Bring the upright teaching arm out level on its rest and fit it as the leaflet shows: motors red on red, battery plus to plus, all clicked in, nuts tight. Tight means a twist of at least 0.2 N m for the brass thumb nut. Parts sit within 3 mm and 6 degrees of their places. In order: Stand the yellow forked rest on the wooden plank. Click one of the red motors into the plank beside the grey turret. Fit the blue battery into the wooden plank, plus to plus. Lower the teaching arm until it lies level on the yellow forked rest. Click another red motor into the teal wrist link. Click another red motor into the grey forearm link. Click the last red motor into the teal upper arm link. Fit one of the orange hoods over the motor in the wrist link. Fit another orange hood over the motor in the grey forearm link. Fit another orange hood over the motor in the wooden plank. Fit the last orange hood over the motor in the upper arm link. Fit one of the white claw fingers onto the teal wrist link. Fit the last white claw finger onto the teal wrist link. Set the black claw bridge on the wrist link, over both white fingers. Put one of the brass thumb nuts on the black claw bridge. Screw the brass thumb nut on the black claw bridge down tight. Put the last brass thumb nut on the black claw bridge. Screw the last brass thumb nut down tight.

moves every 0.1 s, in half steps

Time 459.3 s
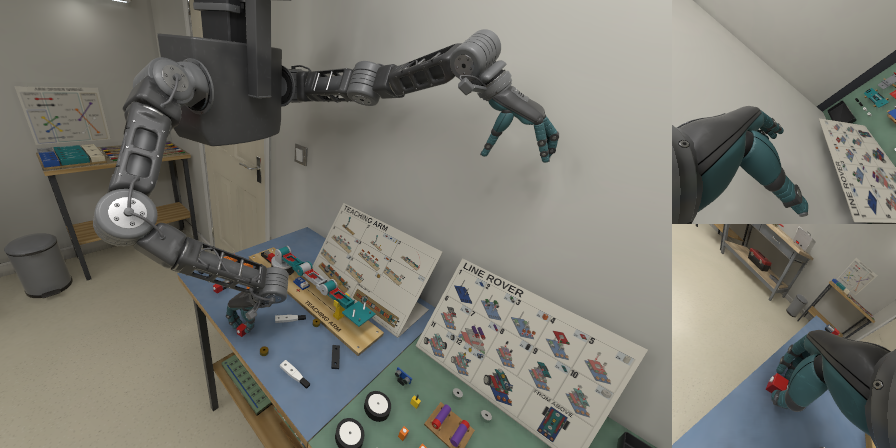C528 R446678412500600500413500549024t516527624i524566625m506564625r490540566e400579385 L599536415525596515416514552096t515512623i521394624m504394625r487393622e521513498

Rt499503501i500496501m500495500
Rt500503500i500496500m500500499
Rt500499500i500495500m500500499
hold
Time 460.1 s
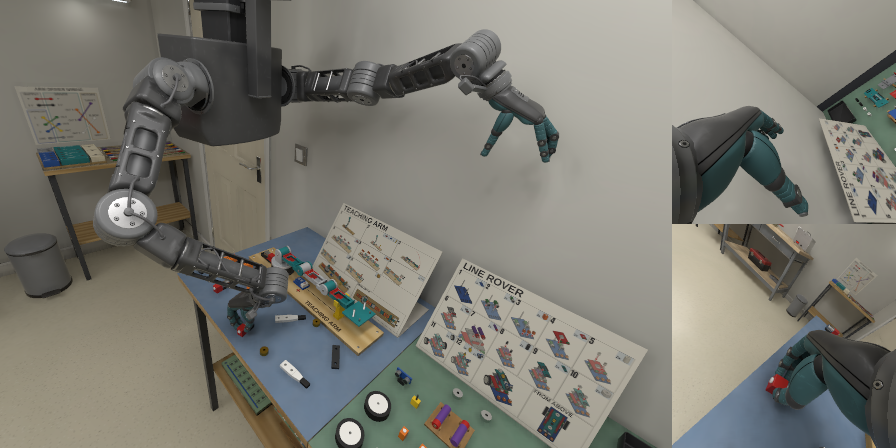C528 R446678412500600500413500549016t515531624i524561625m506561625r490540564e400579385 L599536415525596515416514552096t515512623i521394624m504394625r487393622e521513498

R502482499500502500500t503526490r500500497
R506464501500504500500i498487495m500487494
R526448508500518500500r500500497
R549442515500536500500
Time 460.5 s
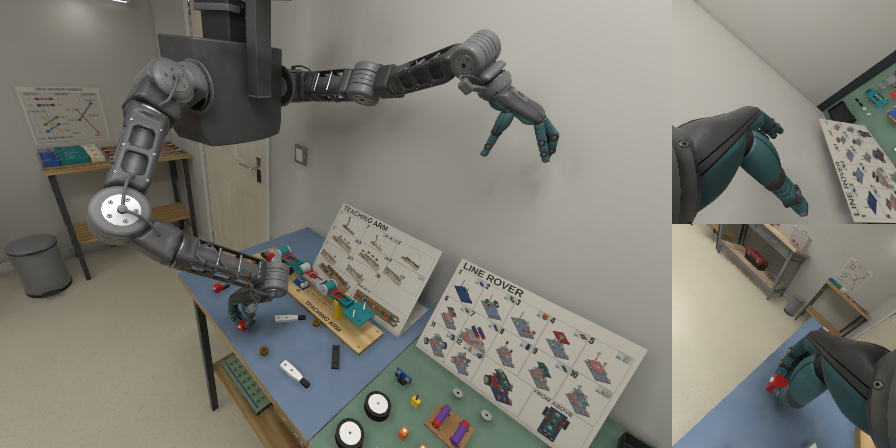C528 R448672413500600499416501554016t515531624i524561625m506561625r490540560e399577384 L599536415525596515416514552096t515512623i521394624m504394625r487393622e521513498

R571448524500552500500r500501497
R581458527500562500500e520502503
R589466531502566499500
R590466530502568499500r500501498
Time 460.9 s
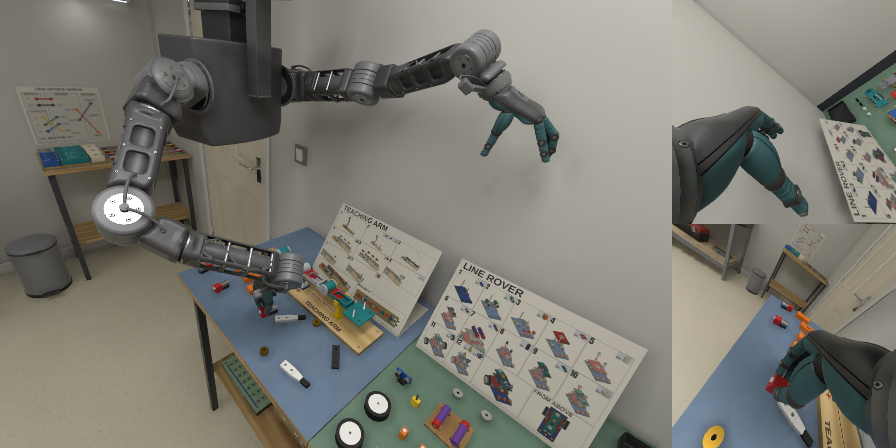C528 R464662418500600499445501583015t515531624i523562625m506561625r490541558e402577384 L599536415525596515416514552096t515512623i521394624m504394625r487393622e521513498

R589466531502568499500
R589466531500568500500
R587464529500566500500
R590464530500566497500
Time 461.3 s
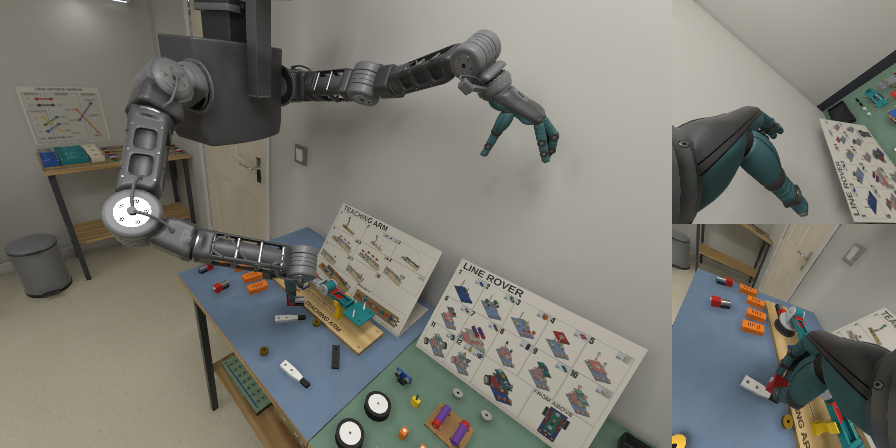C528 R480656423500600499484501599015t515531624i523562625m506561625r490542556e405580386 L599536415525596515416514552096t515512623i521394624m504394625r487393622e521513498

R587466529500568497500
R589466531500568500500
R587466529500568500500
R590466530499566498500
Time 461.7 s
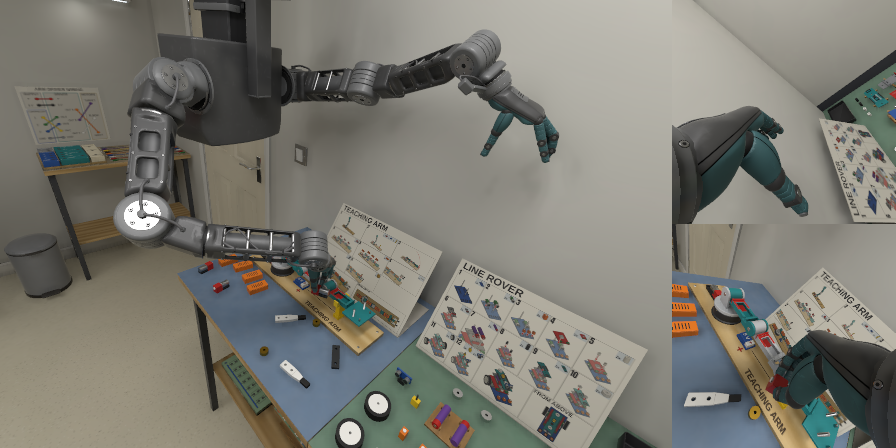C528 R501648430500600500537500593015t515531624i523562625m506561625r490542556e409582389 L599536415525596515416514552096t515512623i521394624m504394625r487393622e521513498

R585478529499564498500
R576490528499558498500t502525490m499486493r500501500
R549514518499538498500
R520532507499518498500
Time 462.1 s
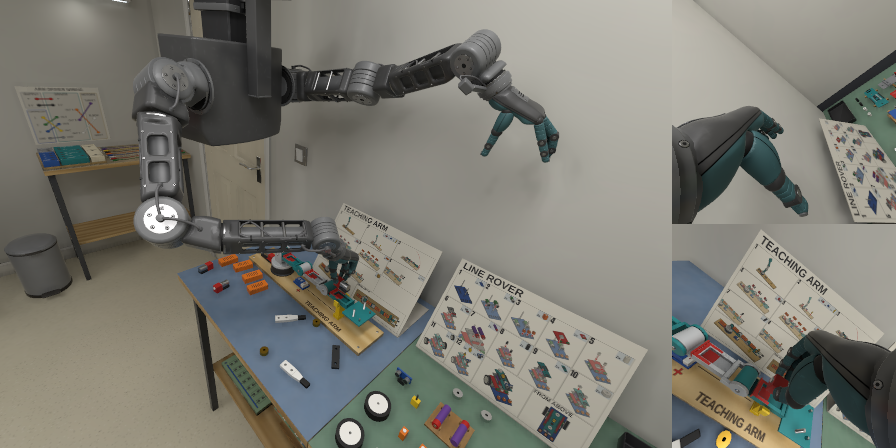C528 R516646435501600499570500572015t515531624i523561625m506561625r490543556e414586395 L599536415525596515416514552096t515512623i521394624m504394625r487393622e521513498

R503530500
hold
hold
hold
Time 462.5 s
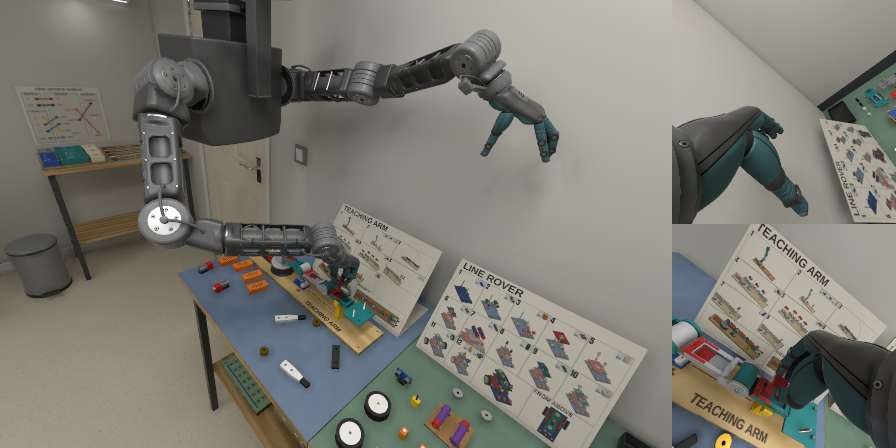C528 R516649435501600499571500570015t515531624i523561625m506561625r490543556e415587396 L599536415525596515416514552096t515512623i521394624m504394625r487393622e521513498

R502514499
R503528500498500501500
R503530500
R501524502
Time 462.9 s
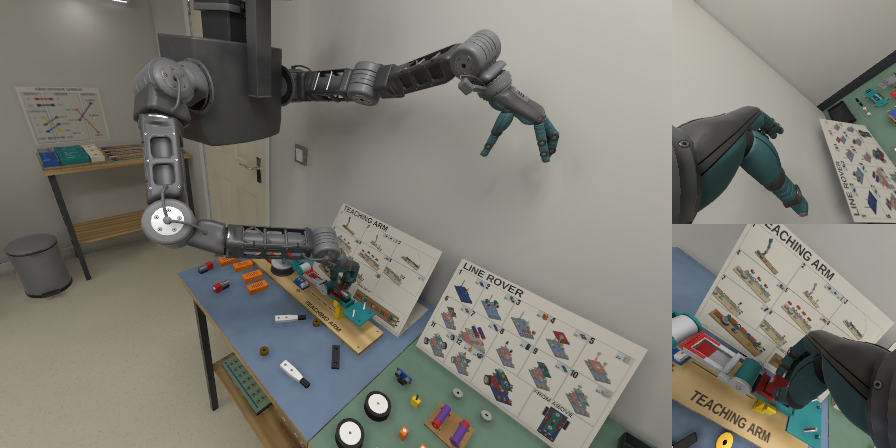C528 R517654435500600498571501570015t515531624i523561625m506561625r490543556e416588398 L599536415525596515416514552096t515512623i521394624m504394625r487393622e521513498

R499522498
R497522500
R496522498
R495524494
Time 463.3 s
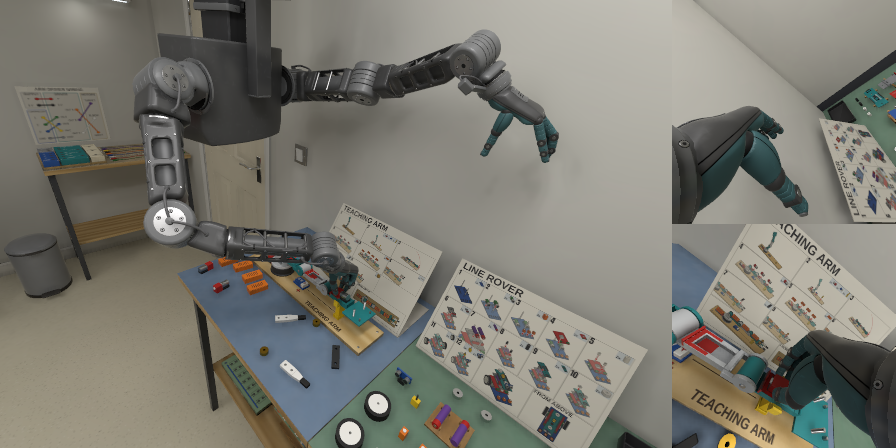C528 R516657436501600499571500570015t516530624i523561625m506560624r490543556e415589399 L599536415525596515416514552096t515512623i521394624m504394625r487393622e521513498

R492530493t500526490i499489496m500488495
R490536493498500501500t502527490i498488496m500489496
hold
R488530494
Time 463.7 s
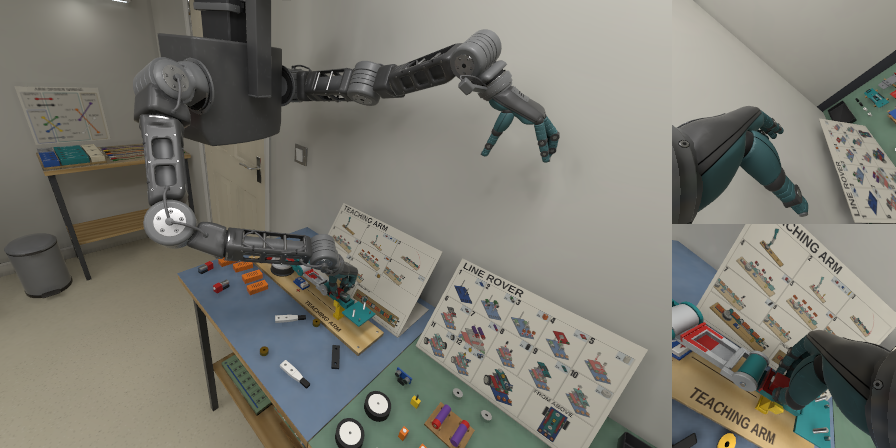C528 R516658436502600498571500570015t516530624i523561625m506560623r490543556e415589399 L599536415525596515416514552096t515512623i521394624m504394625r487393622e522513498

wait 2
R492518496
R496508495
R499498496
R502492496
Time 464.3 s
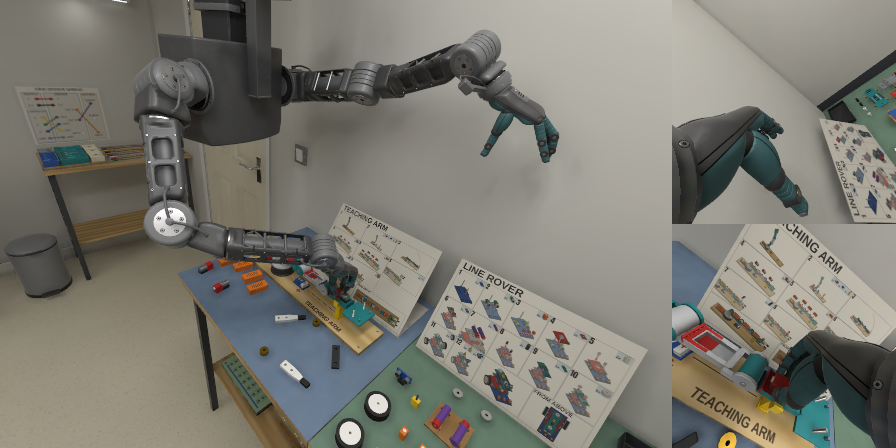C528 R516658435501600498571501570015t516531624i523561625m506561624r490543556e415589399 L599536415525596515416514552096t515512623i521394624m504394625r487393622e521513498

R503492498
hold
hold
hold
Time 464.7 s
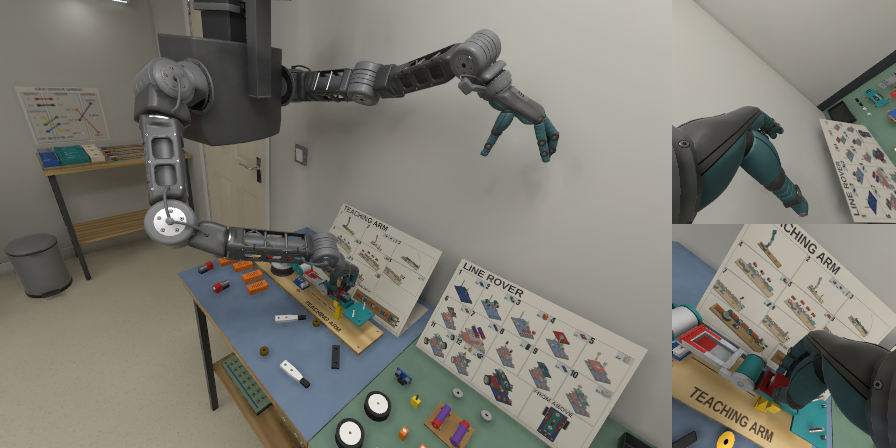C528 R517657435501600498571501570016t516531624i523561625m506561624r490543556e416589399 L599536415525596515416514552096t515512623i521394624m504394625r487393622e521513498

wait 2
R500486500
R500472500
R499464498e500488483
R499466498
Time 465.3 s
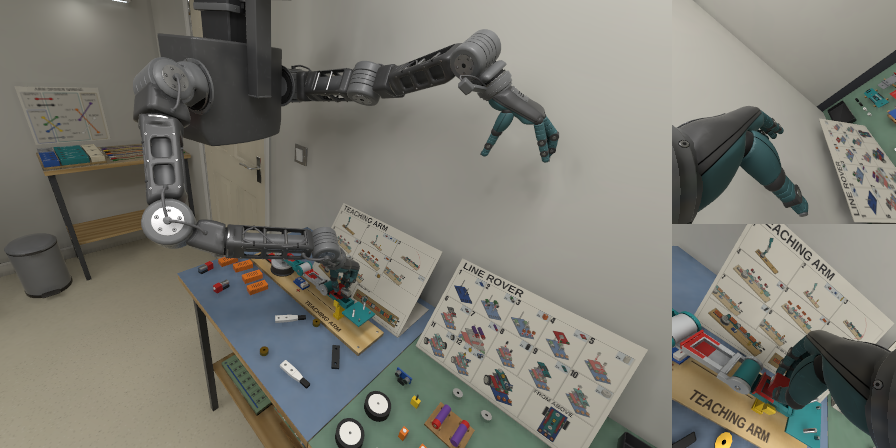C528 R516652435501600498571501570016t516531624i523561625m506561624r490543556e415587397 L599536415525596515416514552096t515512623i521394624m504394625r487393622e521513498

R500478500t502526490m499487494
hold
hold
hold
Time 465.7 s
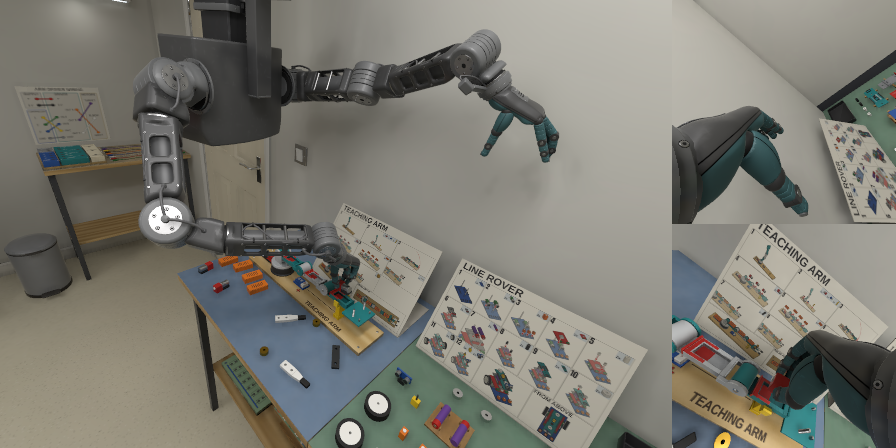C528 R516649435501600498571501570016t516531624i523561625m506561624r490543556e415586396 L599536415525596515416514552096t515512623i521394624m504394625r487393622e521513498

R499506496510498510500
R498514491519496518500
R501520492518496517500
R500522497510498510500
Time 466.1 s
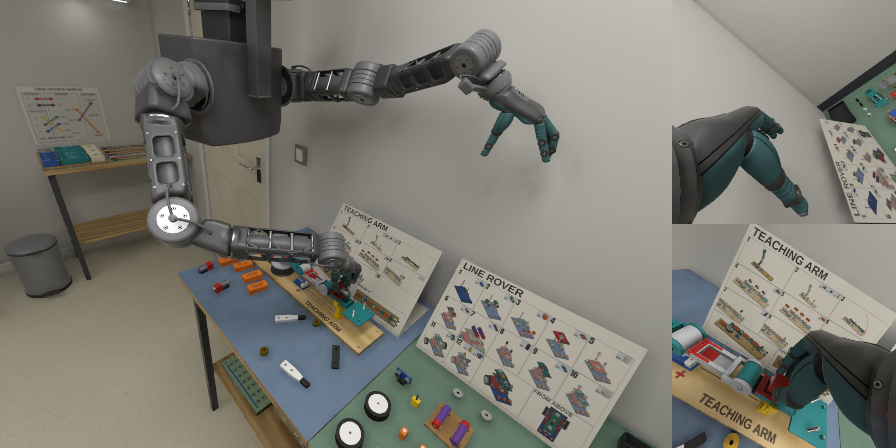C528 R516652434491599508569501572016t516531624i523561625m506561624r490543556e419586397 L599536415525596515416514552096t515512623i521394624m504394625r487393622e521513498

R498524501
R498522501
R497522500
R497522500
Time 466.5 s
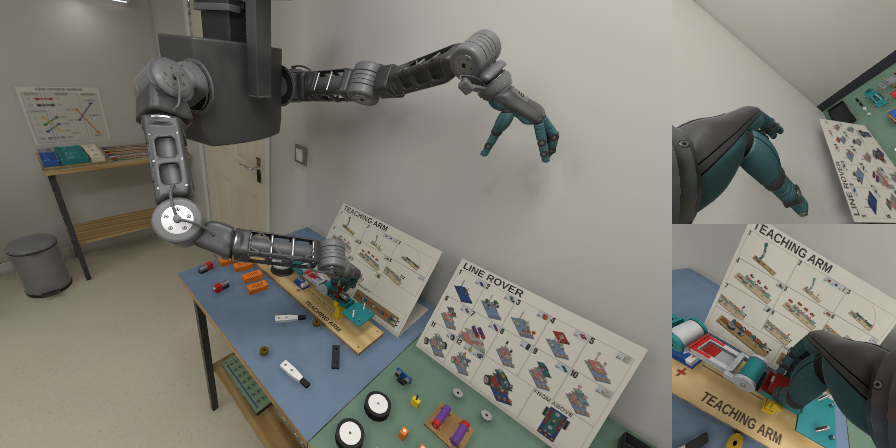C528 R516656435490599509569500572015t516531624i523562625m506561624r490543556e420587399 L599536415525596515416514552096t515512623i521394624m504394625r487393622e521513498

R493524498
R489532498
R486538498
R483542498
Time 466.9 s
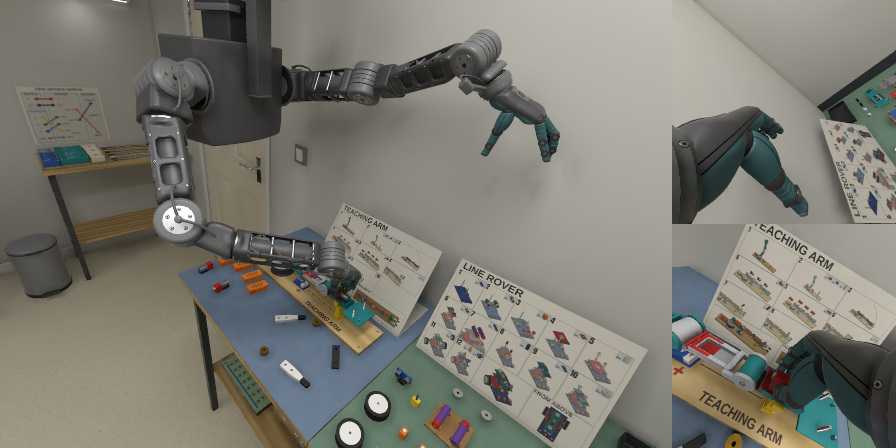C528 R516658435491599509570500572015t517534622i523565626m506564625r490543556e420588399 L599536415525596515416514552096t515512623i521394624m504394625r487393622e521513498

R482538499
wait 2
R482532496m499487496
R482530496
R485522496
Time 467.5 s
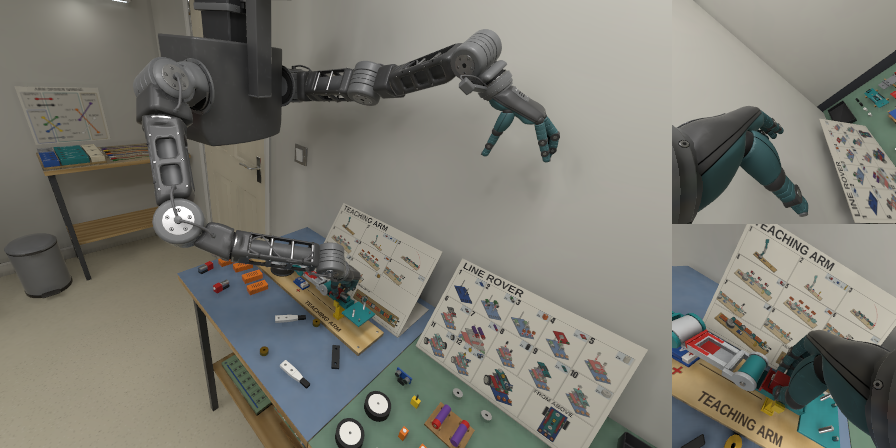C528 R516659435492599509569499572015t516533623i523564626m506562623r490543556e420588400 L599536415525596515416514552096t515512623i521394624m504394625r487393622e522513498

R489510496
R493500498
R498492497
R498490497
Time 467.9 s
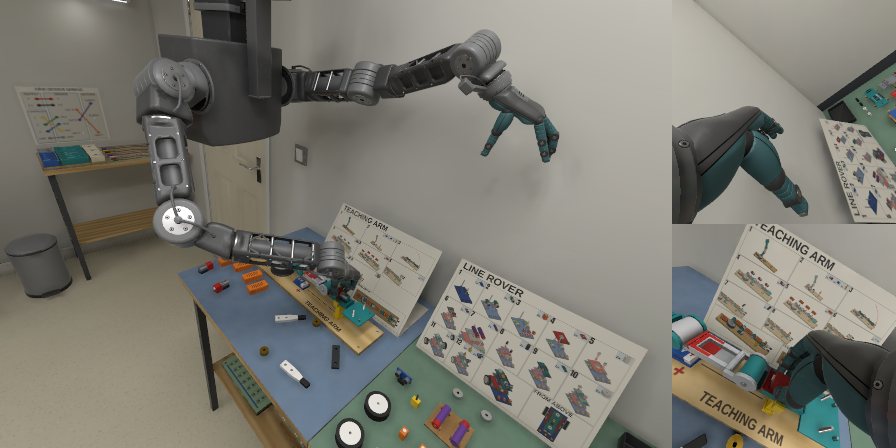C528 R516658435491599509569500572016t516533624i523563626m506563624r490543556e420588399 L599536415525596515416514552096t515512623i521394624m504394625r487393622e521513498

hold
hold
hold
R498486497
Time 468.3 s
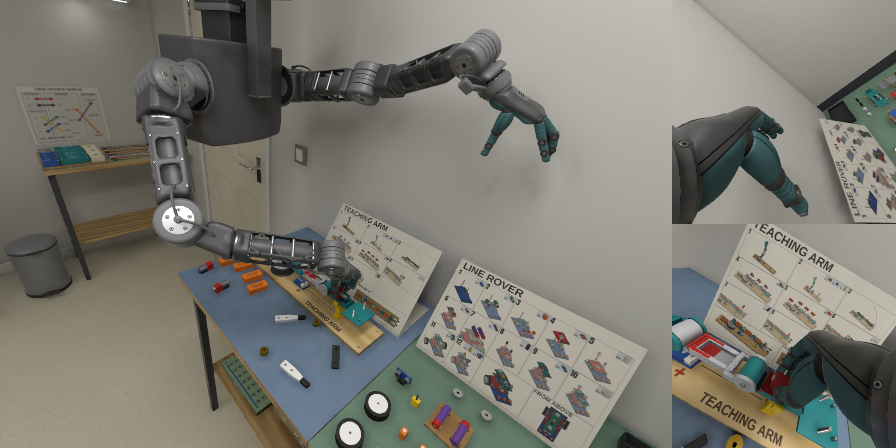C528 R516657435491599509569500572016t516533624i523563626m506562624r490543556e420588399 L599536415525596515416514552096t515512623i521394624m504394625r487393622e521513498

R498472497
R499462496
R502466499
R500478500t503526490m500486494
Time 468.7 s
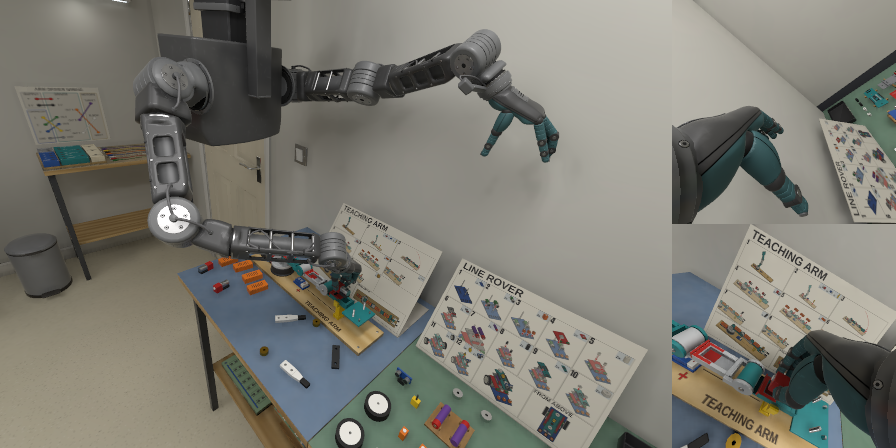C528 R516652434490599508570501572016t516532624i523563626m506562625r490543556e419586397 L599536415525596515416514552096t515512623i521394624m504394625r487393622e521513498

R500492500
hold
hold
hold
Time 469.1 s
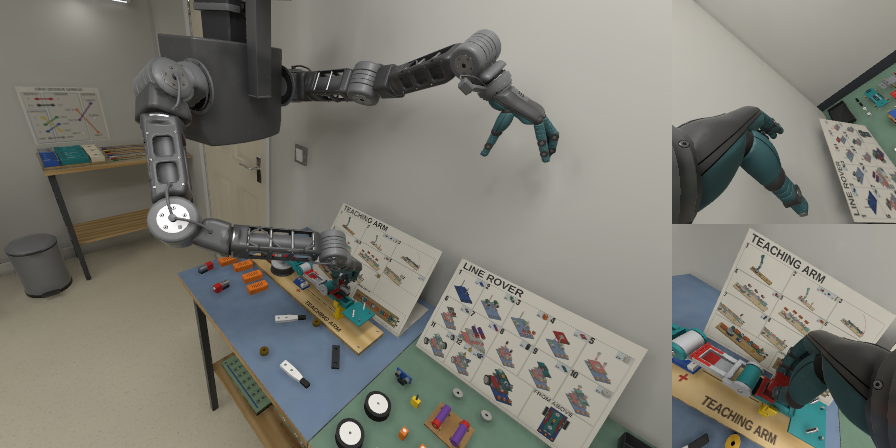C528 R516650434490599508570501572016t517532624i523562626m507561624r490543556e419586397 L599536415525596515416514552096t515512623i521394624m504394625r487393622e521513498

R501514502490498510500
R501528502480496517500
R504530502485496514500
R500528500
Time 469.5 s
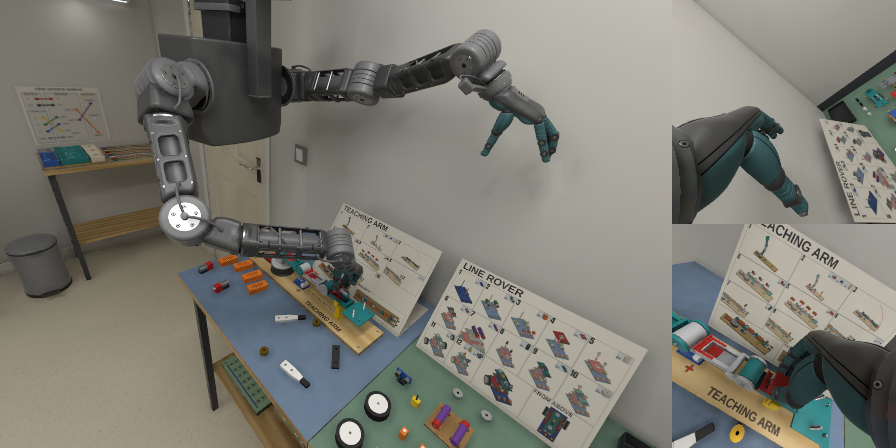C528 R516653434483598500568512573016t517532624i523562626m507561624r490543556e424585398 L599536415525596515416514552096t515512623i521394624m504394625r487393622e521513498

R496526498498500501500
R497524500
R493524500i499488496
R490530500
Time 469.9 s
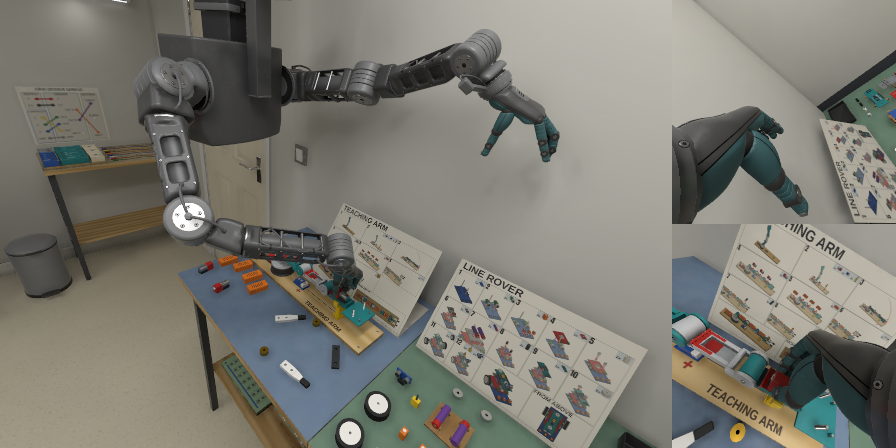C528 R516657434482598499568513573015t517532624i523562626m507561624r490543556e425586400 L599536415525596515416514552096t515512623i521394624m504394625r487393622e521513498

R484538499
R482544499t500525490i498486495m498487495
R478542497
hold
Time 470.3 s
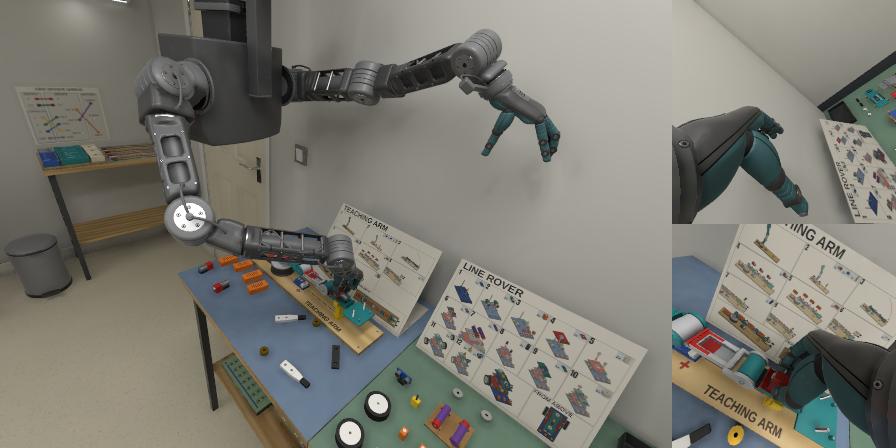C528 R517658435483599500568512573015t518532623i524563625m506561624r490543556e425586400 L599536415525596515416514552096t515512623i521394624m504394625r487393622e522513498

hold
R481528494
R485516496
R489502496
R495492496
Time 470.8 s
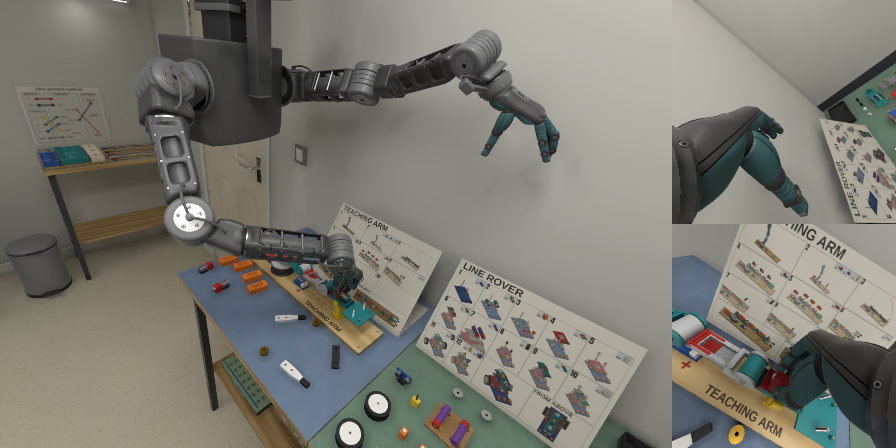C528 R516658435482598499568513573015t518532623i524563626m506562625r490543556e425586400 L599536415525596515416514552096t515512623i521394624m504394625r487393622e521513498

R496492495
hold
hold
hold
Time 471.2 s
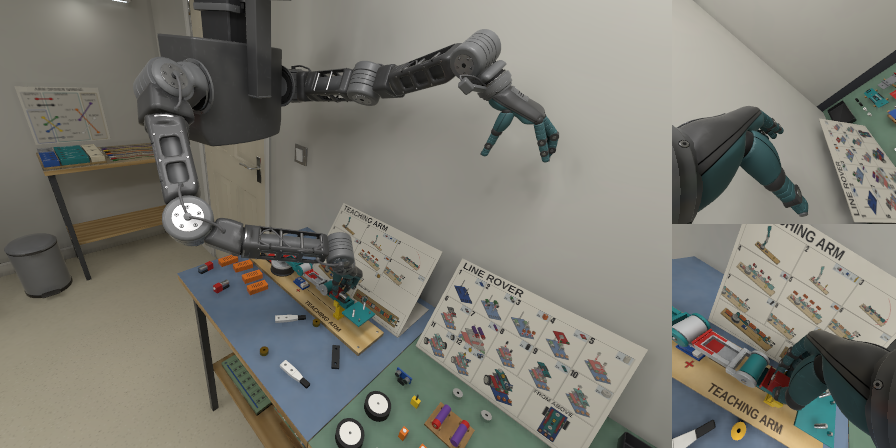C528 R516657434481598499568513573016t516531624i524562625m506561625r490543556e425586399 L599536415525596515416514552096t515512623i521394624m504394625r487393622e521513498

R501506502t502520493i498490497m500490496
R501510502t500507498i499497499m500497499
Rt500499500i500501500m500501500
R497504500499500498500t500497500i500503500m499503500
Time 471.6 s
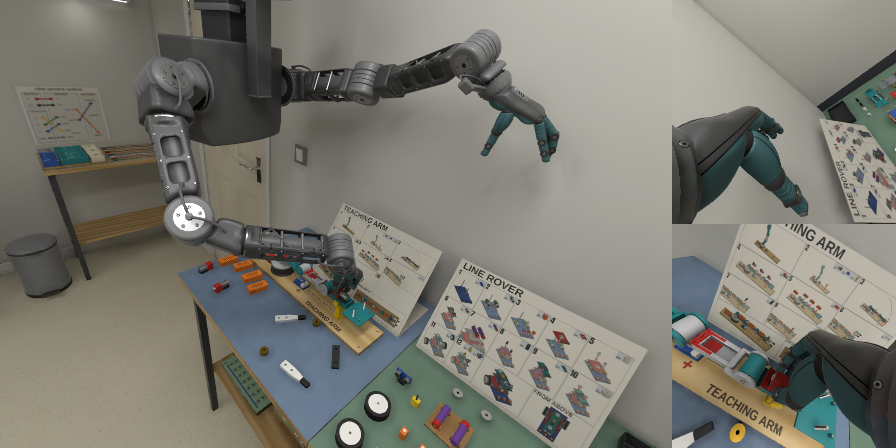C528 R516657434482598499568513573019t517530624i524564626m506563625r490543556e425586400 L599536415525596515416514552096t515512623i521394624m504394625r487393622e521513498

R496502501500502490500t500495500i500505500m500505500
R496498501500506480500t499494500i500506500m500507500r500498504
R497494502501508474500t499496500m500505500r500497506
R497494502502506476500t499498501i500501500r500497507
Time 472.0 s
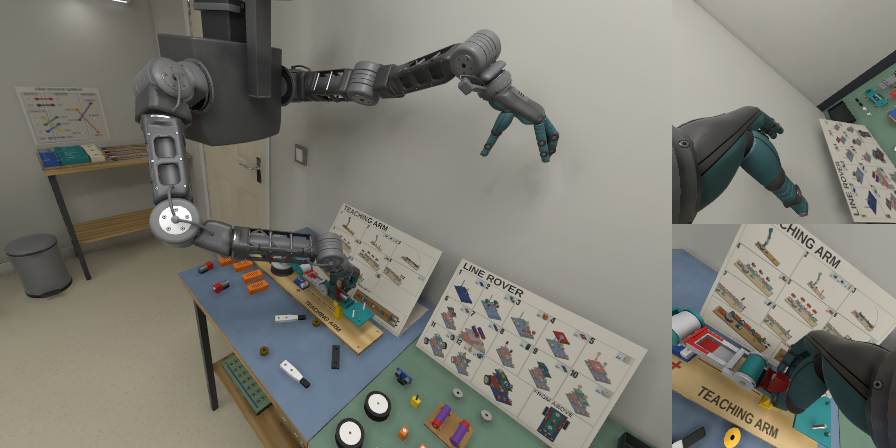C528 R516657434493600499571505570030t516524624i524570626m506569625r490541559e419588399 L599536415525596515416514552096t515512623i521394624m504394625r487393622e521513498

R500496503501502484500t499500501r500499506
hold
hold
hold
Rr500500501
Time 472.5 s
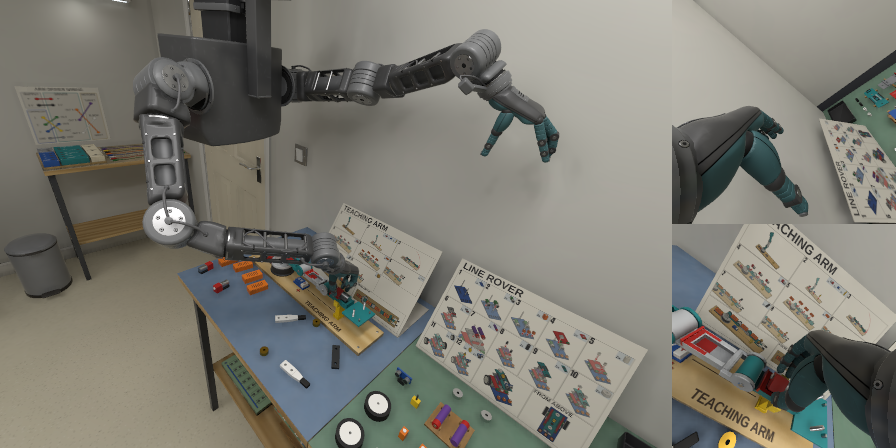C528 R516656435500600500572500570030t515524625i524569626m506570625r490540566e416588398 L599536415525596515416514552096t515512623i521394624m504394625r487393622e521513498

hold
Rt500506500i500494500m500496500
hold
Rt500506500i500494500m500496501
Rt500505500i500494500m500496501
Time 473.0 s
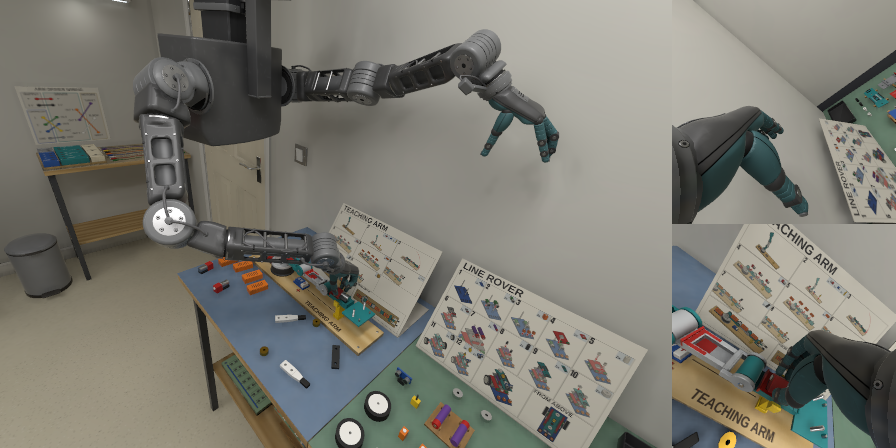C528 R516656435500600500572500570020t515530625i524564626m506566626r490540566e416588398 L599536415525596515416514552096t515512623i521394624m504394625r487393622e521513498

Rt500505500i500499500m500495500
Rt500501499i500497499m500498499
Rt500507498i499494498m500496498r500500499
R497502500r500501498
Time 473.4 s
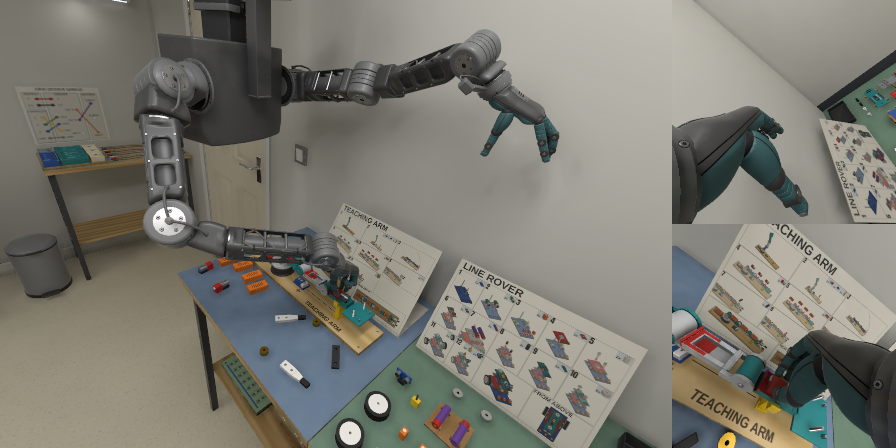C528 R516656435500600500572500570015t515533624i524562626m506563625r490540566e416588398 L599536415525596515416514552096t515512623i521394624m504394625r487393622e521513498

Rt500507498i499494499m500496499
Rr500501498
Rr500500498
Rm500496498
hold
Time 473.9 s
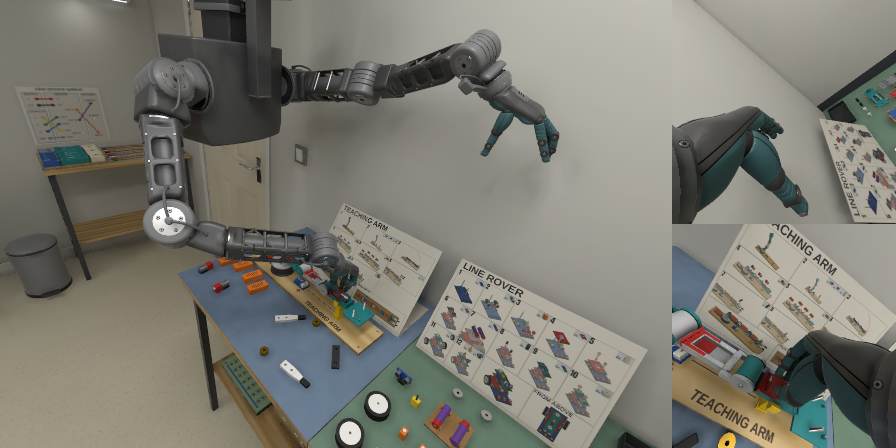C528 R516656435500600500572500570013t515535624i524561626m506563626r490541563e416588398 L599536415525596515416514552096t515512623i521394624m504394625r487393622e521513498

R496508498
R493516498
R490524497
R488532497
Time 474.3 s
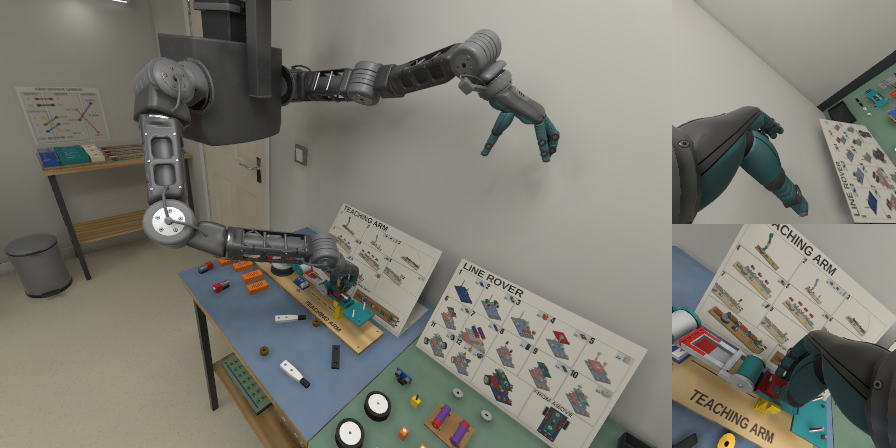C528 R516656435501600500572499570013t515534623i524561626m506562625r490541563e415588398 L599536415525596515416514552096t515512623i521394624m504394625r487393622e521513498

R485540496
R482548496
R480552497
hold
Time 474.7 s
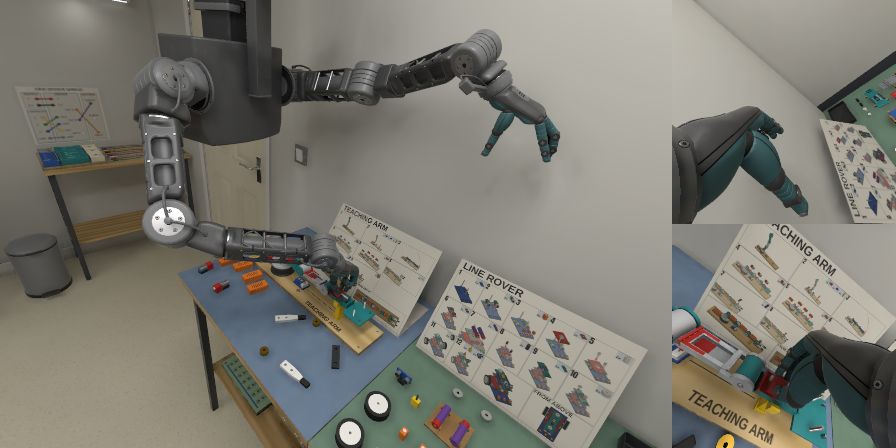C528 R517656435502600500572499569013t516534623i524561626m506563624r490541563e415588398 L599536415525596515416514552096t515512623i521394624m504394625r487393622e522513498

hold
R482542496
R485532496e499500498
R488520497
R490510497
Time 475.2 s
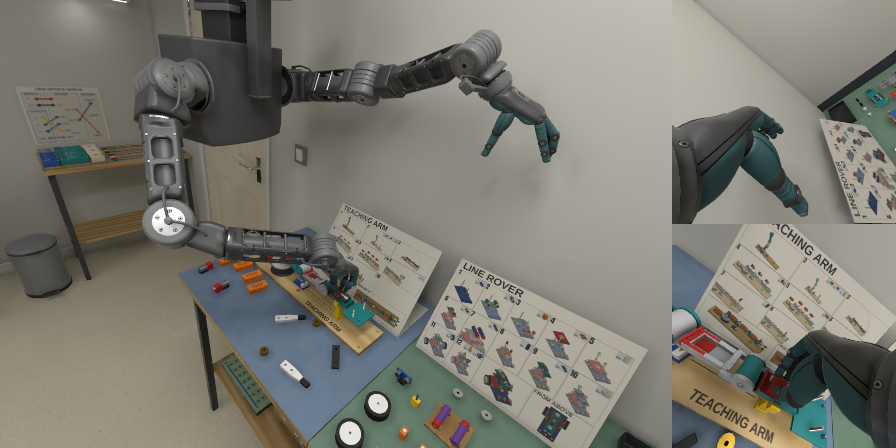C528 R516656435501600500572500570013t515534623i524561626m506563624r490541563e415588397 L599536415525596515416514552096t515512623i521394624m504394625r487393622e521513498

R494500499
R497492500
R499492498
Ri499495498
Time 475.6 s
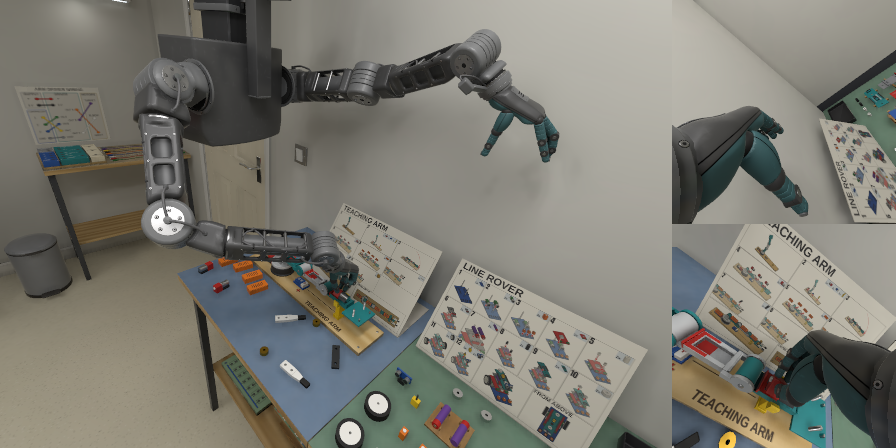C528 R516655435500600500572500570009t515537623i524559626m506561624r490541563e415587397 L599536415525596515416514552096t515512623i521394624m504394625r487393622e521513498

Rm500499500
hold
R500498500i500498499
R500490500t500502500m500499500
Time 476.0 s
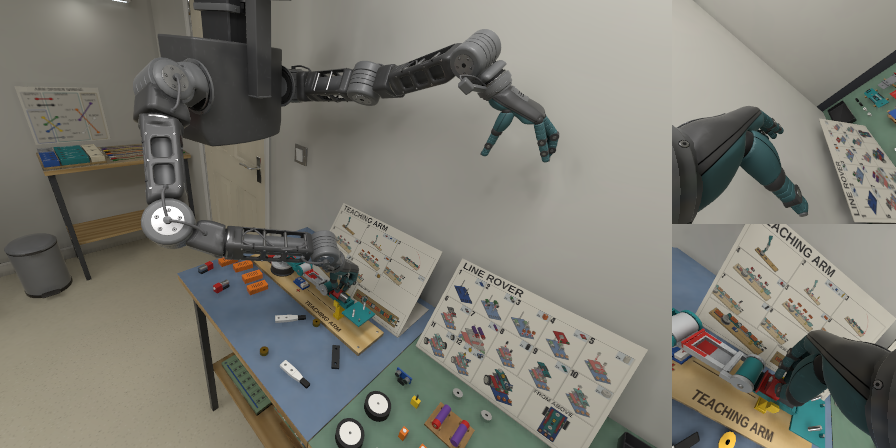C528 R516655435500600500572500570007t515537623i523558625m506560624r490541563e415587397 L599536415525596515416514552096t515512623i521394624m504394625r487393622e521513498

R500480500
R502472499t500502500i500498500
R500474500t500503499i500498500m500498500
R500484500t499499501i500499501m500498501r500499504
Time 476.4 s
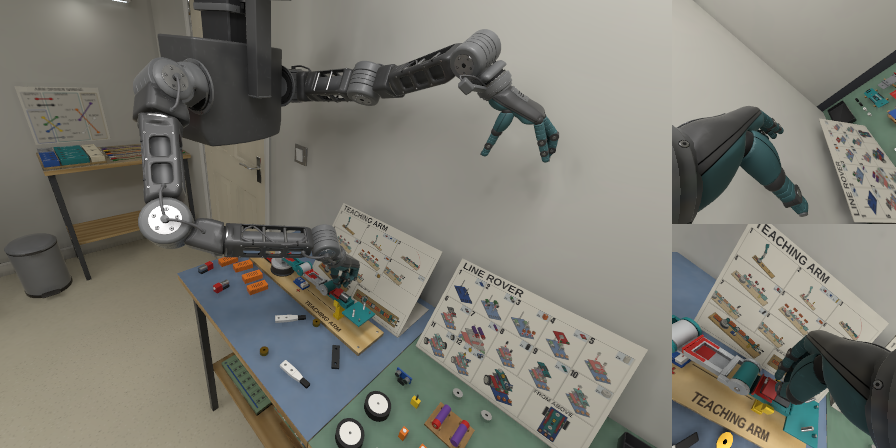C528 R516650435500600500572500570002t516540623i523556624m506559624r490541563e415586395 L599536415525596515416514552096t515512623i521394624m504394625r487393622e521513498

Rt499499502i500498501m500497501
Ri500498501m500497501
R500500500t500502501i500496500m500496500
Rt500504500i500496500m500495500
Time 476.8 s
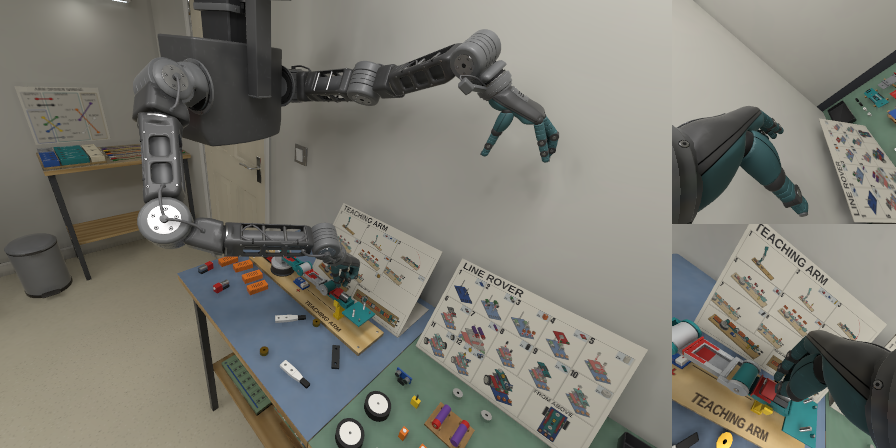C528 R516649435500600500572500570000t515539625i524553626m506555625r490540566e415586395 L599536415525596515416514552096t515512623i521394624m504394625r487393622e521513498

Rt501505498i500497499m500498499r500501499
Rt502516494i498492497m500493497r500501498
R500492500t502514495i498494498m500495497r500500498
R502478499t501499499i500505500m500505500r500500499
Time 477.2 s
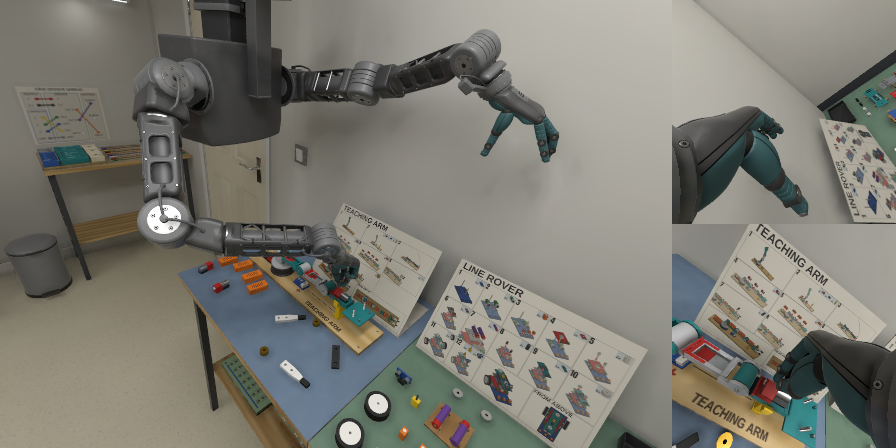C528 R516649435500600500572500570000t515544623i523551625m506551624r490540565e415586395 L599536415525596515416514552096t515512623i521394624m504394625r487393622e521513498

R508466487t500482501i501517501m500518501r500500501
R520468467t500475501i501519501m500518501
R529474453i500517500m500516501
R529486455m500508500
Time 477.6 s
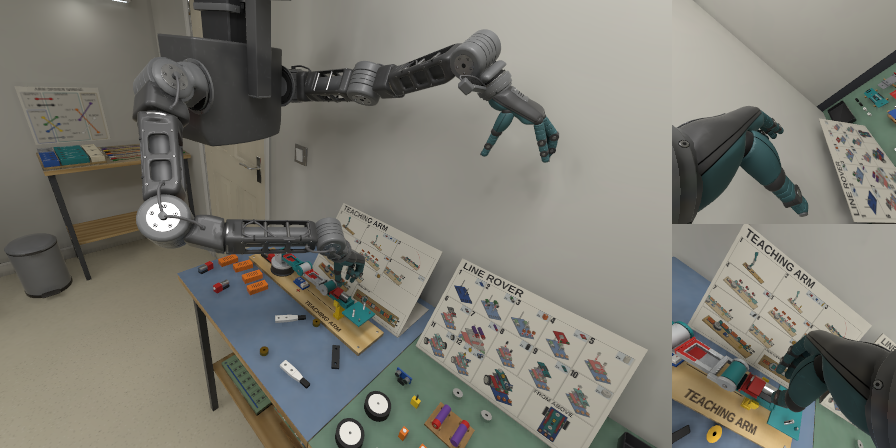C528 R519643429500600500572500570033t515523624i524570626m506570625r490540566e417583393 L599536415525596515416514552096t515512623i521394624m504394625r487393622e521513498

R521494469
R509500486
Ri500501500
hold
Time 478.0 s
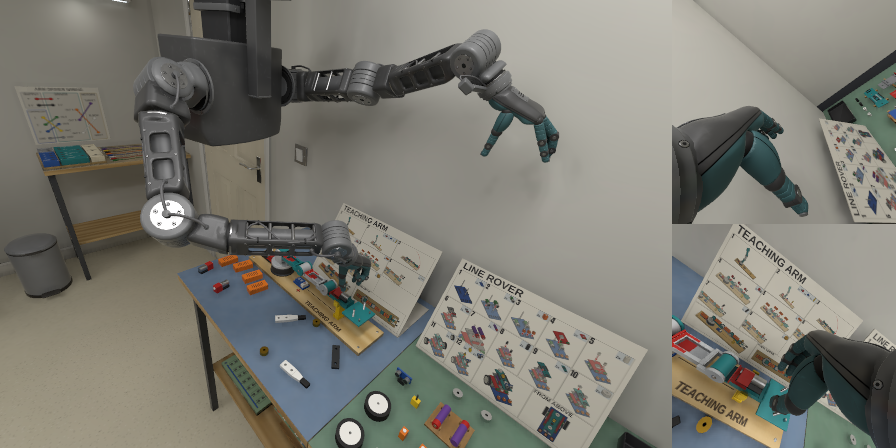C528 R522642425500600500572500570041t515519624i524574626m506574625r490540566e419582392 L599536415525596515416514552096t515512623i521394624m504394625r487393622e521513498

hold
R500500500i500501500
Rt500494501i499508501m499493497
Rt500483501i496519501m499475479
Rt500474500i495525500m499473463
Rt500476498i494522497m500481459
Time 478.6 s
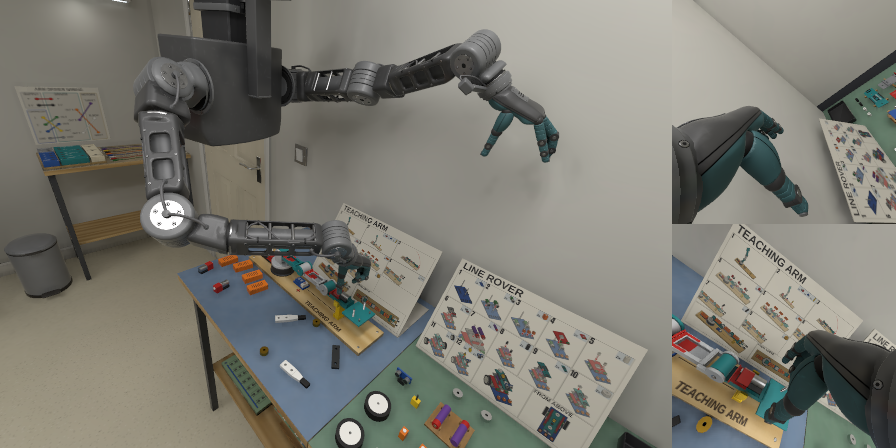C528 R522642425500600500572500570060t515498625i520597626m505547595r490540566e419582392 L599536415525596515416514552096t515512623i521394624m504394625r487393622e521513498

Rt500485497m500495475
Ri496505498m501498489
Rm501499494
Rt500499500i499500500
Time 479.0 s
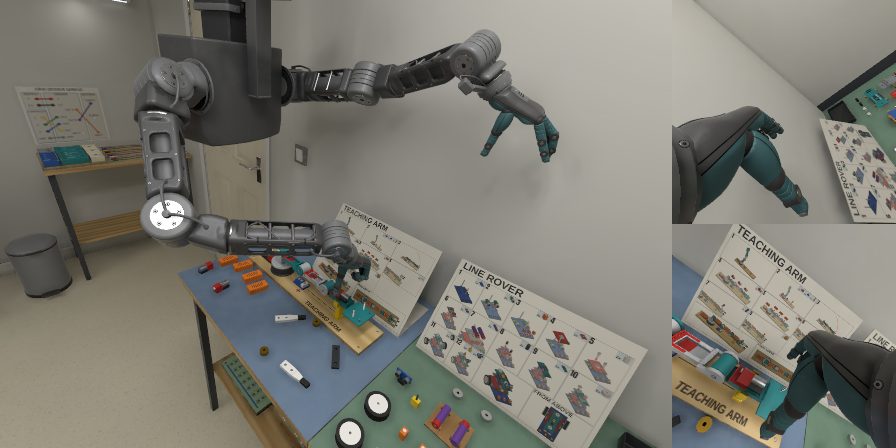C528 R522642425500600500572500570072t515488623i515606624m506544576r490540566e419582392 L599536415525596515416514552096t515512623i521394624m504394625r487393622e521513498

R500502503499510498500t500516502i500490502
R498506507492530493500t500517502i500483502
R495508514487546490500
R493508518486552491500t500505500
